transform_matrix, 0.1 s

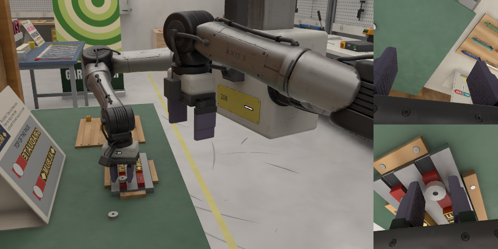R 413 -98 43, 0 0 -100, 85 -52 0, 34. L 380 251 309, 0 0 -100, 0 100 0, 94. Base. Camera 706 846 551, -44 -83 -34, -88 47 0
right matrix: 0.524 0.851 0.000 0.413 0.851 -0.524 -0.002 -0.098 -0.002 0.001 -1.000 0.043; gripper: 0.034
left matrix: -1.000 -0.001 0.000 0.380 -0.001 1.000 0.000 0.251 0.000 0.000 -1.000 0.309; gripper: 0.094
base: 0.000 0.000 0.000

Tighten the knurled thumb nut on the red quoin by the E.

right matrix: 0.527 0.850 -0.002 0.413 0.850 -0.527 -0.004 -0.098 -0.004 0.000 -1.000 0.043
left matrix: -1.000 -0.001 -0.001 0.380 -0.001 1.000 0.000 0.251 0.001 0.000 -1.000 0.309
